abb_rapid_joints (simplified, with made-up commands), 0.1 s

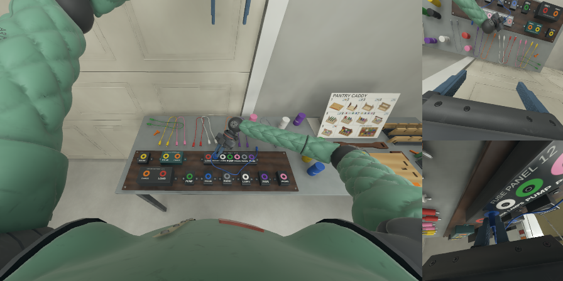R joints 46 38 -76 100 99 -73 -85, 573 -33 67, -50 51 -70, -71 -70 0, 13. L joints 102 16 -82 79 -81 103 -115, 841 -70 634, 0 0 -100, 0 100 0, 110. Torso joints 869. Base. Head 0 54. Camera 139 -3 818, 58 0 -82, 0 -100 0
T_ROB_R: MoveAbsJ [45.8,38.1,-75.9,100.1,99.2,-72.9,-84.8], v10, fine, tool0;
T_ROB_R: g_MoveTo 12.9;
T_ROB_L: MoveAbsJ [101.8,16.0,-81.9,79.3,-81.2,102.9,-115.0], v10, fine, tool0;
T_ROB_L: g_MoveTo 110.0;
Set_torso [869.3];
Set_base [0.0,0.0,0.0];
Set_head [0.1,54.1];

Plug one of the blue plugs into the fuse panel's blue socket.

T_ROB_R: MoveAbsJ [46.0,38.0,-76.8,99.6,98.8,-72.2,-85.1], v40, fine, tool0;
T_ROB_R: g_MoveTo 0.1;
T_ROB_L: MoveAbsJ [101.8,16.0,-81.9,79.1,-81.2,103.0,-115.1], v10, fine, tool0;
Set_base [-0.1,0.0,0.0];
Set_head [0.0,54.0];
